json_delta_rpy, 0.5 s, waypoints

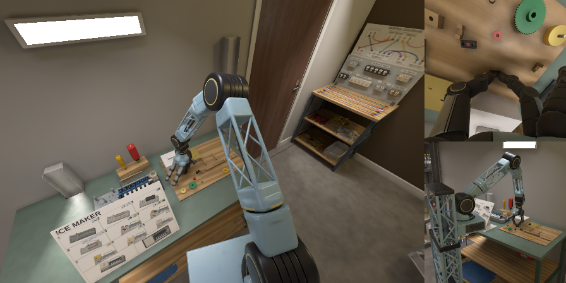R 702 204 41, -2 3 -100, -64 77 4, 6, tips 0 -14 175, 30 125 156, 0 16 179, -30 127 155. Base. Camera 20 184 927, 71 -17 -69, -24 -97 0

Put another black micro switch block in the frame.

{"arm": {"position": {"x": 0.1, "y": 0.0, "z": 0.0}, "grip": 0.00, "thumb": {"thumb_x": 0.0, "thumb_y": 11.3, "thumb_z": -2.2}, "middle": {"middle_x": 0.0, "middle_y": -8.6, "middle_z": -2.2}, "ring": {"ring_x": 0.0, "ring_y": 0.8, "ring_z": -0.8}}, "base": {"forward": 0.1, "left": 0.0, "turn_left": 0.0}}
